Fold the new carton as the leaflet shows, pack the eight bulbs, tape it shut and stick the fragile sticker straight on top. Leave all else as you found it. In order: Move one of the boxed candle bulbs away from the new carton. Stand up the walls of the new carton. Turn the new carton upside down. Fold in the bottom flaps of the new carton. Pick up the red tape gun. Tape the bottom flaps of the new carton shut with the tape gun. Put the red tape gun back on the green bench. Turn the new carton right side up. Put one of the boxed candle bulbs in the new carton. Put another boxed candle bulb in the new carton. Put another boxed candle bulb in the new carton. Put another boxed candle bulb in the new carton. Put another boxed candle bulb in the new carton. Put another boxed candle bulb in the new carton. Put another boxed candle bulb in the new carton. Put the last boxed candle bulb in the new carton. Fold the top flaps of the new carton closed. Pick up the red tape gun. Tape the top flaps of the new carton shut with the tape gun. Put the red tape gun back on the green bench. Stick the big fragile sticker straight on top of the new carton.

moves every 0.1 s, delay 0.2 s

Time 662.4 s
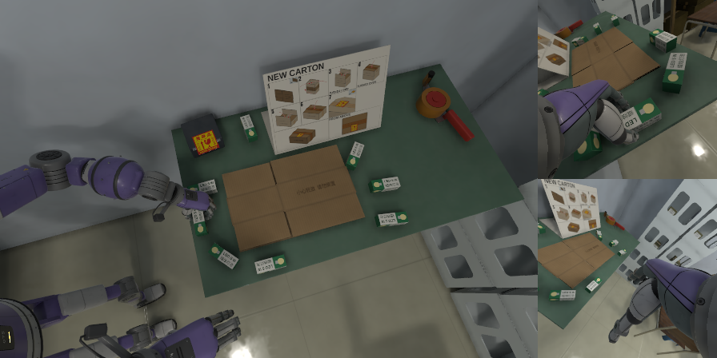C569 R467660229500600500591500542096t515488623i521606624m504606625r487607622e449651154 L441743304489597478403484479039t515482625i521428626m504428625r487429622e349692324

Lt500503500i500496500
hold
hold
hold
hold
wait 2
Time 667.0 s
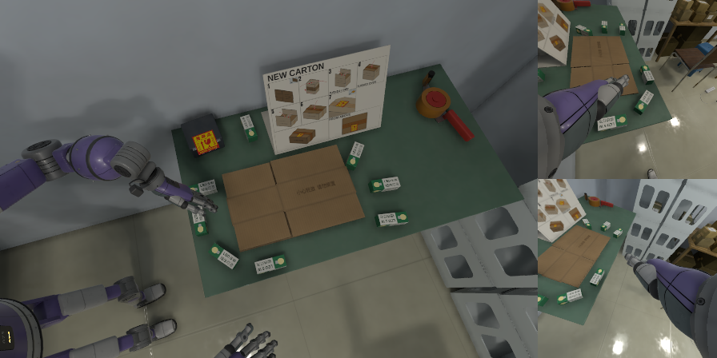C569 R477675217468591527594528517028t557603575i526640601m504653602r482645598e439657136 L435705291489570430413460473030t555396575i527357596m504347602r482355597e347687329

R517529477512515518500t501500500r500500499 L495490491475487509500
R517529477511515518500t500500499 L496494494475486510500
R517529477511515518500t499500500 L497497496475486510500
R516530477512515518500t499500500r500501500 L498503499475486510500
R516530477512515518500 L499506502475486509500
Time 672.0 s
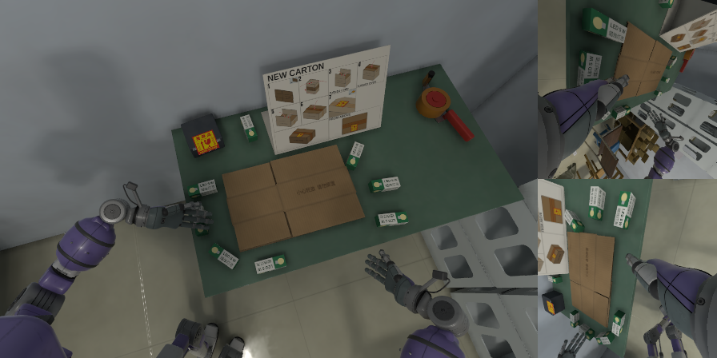C569 R563710268408523532533589533028t555604574i526641600m504653602r482645598e561672182 L448709291590473467463413469030t555396575i527357596m504347602r482355597e358703232

B516460546
B515461546
B515462544
B514463543
B513465541
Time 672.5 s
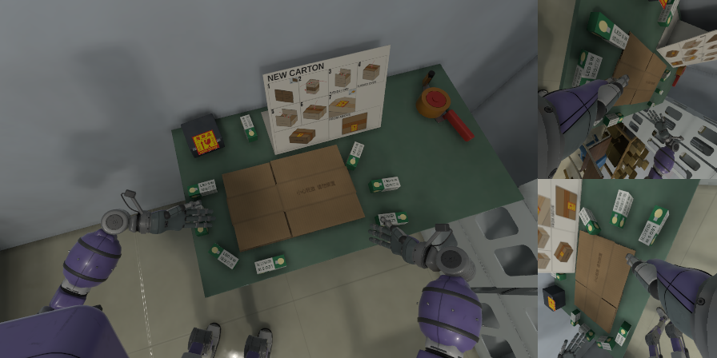C569 R568711289404523516527589538028t555604574i526641600m504653602r482645597e579672204 L451709293595473482469413463030t555396575i527357596m504347602r482355597e372703220

B513466540
B512468538
B512469536
B511471534
B511471533
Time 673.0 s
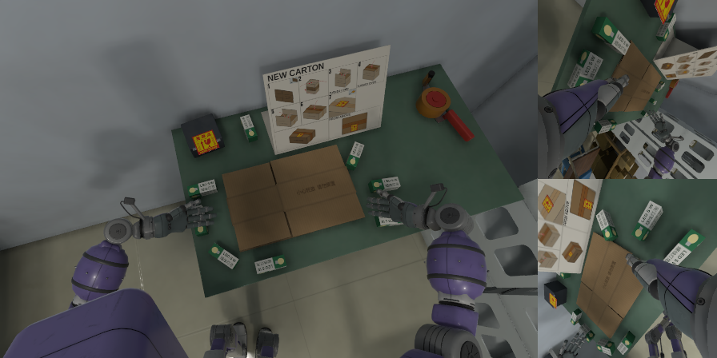C569 R569711308403522502521589541028t555604574i526641600m504653602r482645597e592672225 L452709295596473496474413459030t555396575i527357596m504347602r482355597e385703212

B510474530
B509476528
B508478526
B507479525
B506481521
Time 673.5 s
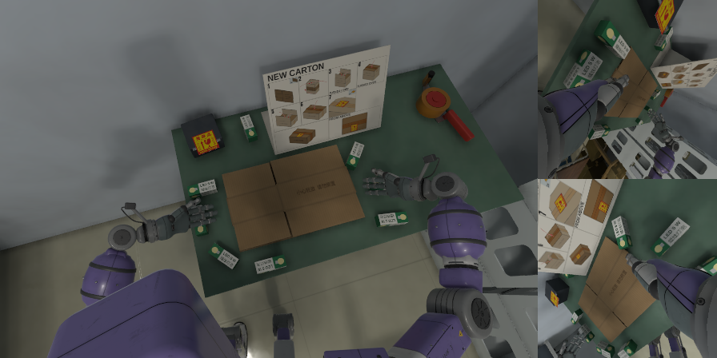C569 R568711322403523491517589543028t555604574i526641600m504653602r482645598e601672242 L454709297596473507479413456030t555396575i527357596m504347602r482355597e395703206

B506483519
B505485517
B504488514
B504490512
B503493509
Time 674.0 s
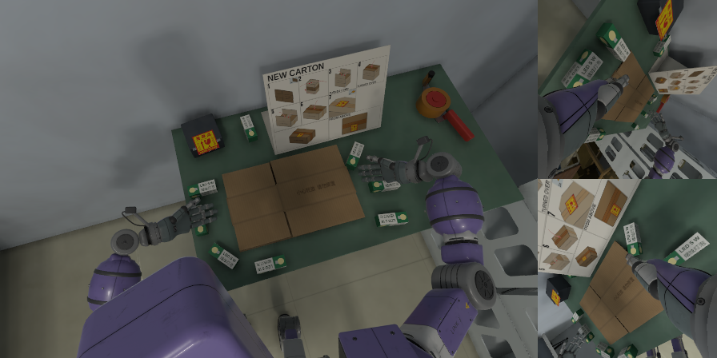C569 R567711331404523484513589544028t555604574i526641600m504653602r482645597e605672253 L454709298595473514482413455030t555396575i527357596m504347602r482355597e402703203

Ri501503497 B502494507
hold
Ri501503497
Ri500502498
Ri500501498
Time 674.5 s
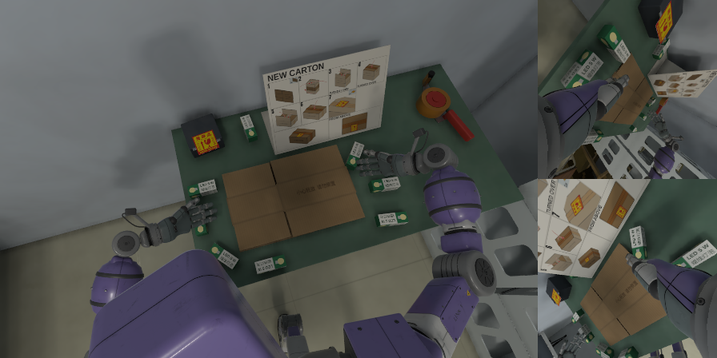C569 R566711335404522482512589545029t555604574i527644597m504653602r482645597e606672256 L455709298595473516483413454030t555396575i527357596m504347602r482355597e404703203

hold
Ri500499500
Ri500499501
hold
hold
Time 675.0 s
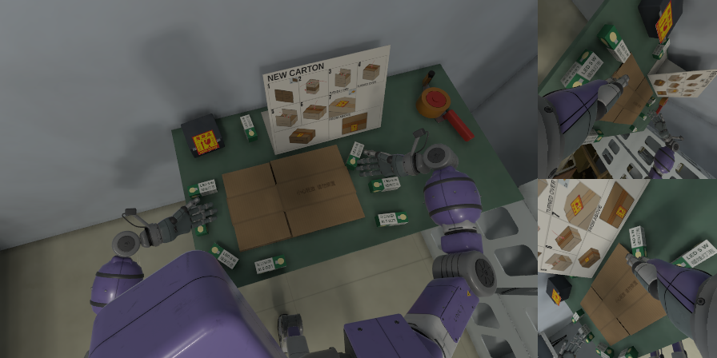C569 R566711334404523482512589545029t555604574i527644596m504653602r482645597e606672256 L455709298595473516483413454030t555396575i527357596m504347602r482355597e404703203

R502512499 L505511500
R503525497 L509522501
R503532496500501500500 L512528501500501500500
R503528497 L511526501
R502521498 L508520501
R500515499 L506515501
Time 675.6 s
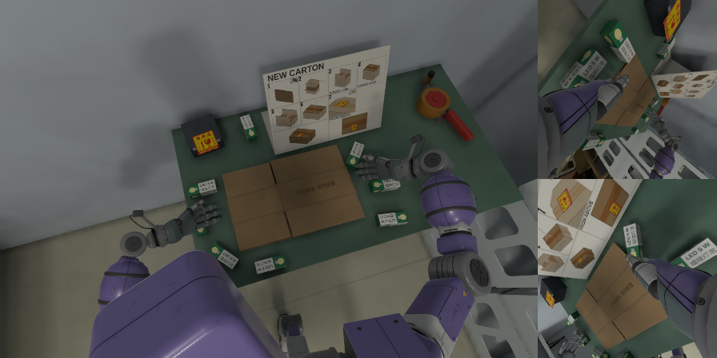C569 R567720333404522483513588545029t555604574i527643597m504653602r482645598e604676256 L458717298595473515483413454030t555396575i527357596m504347602r482355597e409706204

L502507501
Rr499499500
Rm499502498 L499503500
R499504500m499503497r498501498
Rr498502497
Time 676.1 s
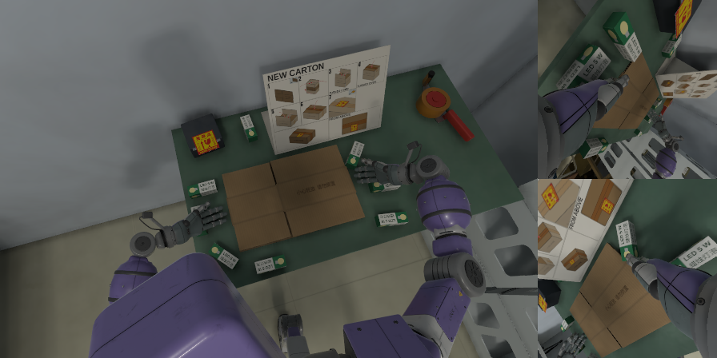C569 R568724333404524483514588546028t555604574i527643597m505651604r484643600e603677256 L460722299595474515483413454030t555396575i527357596m504347602r483356599e411707204

Rm498504496
R497503499m498503496r498502498 Lr498498497
R493500498m497505493 L504502502
R487498497m497504494r497502498 L509502503
R483498496m497503496r497502498 L512501504m500499499
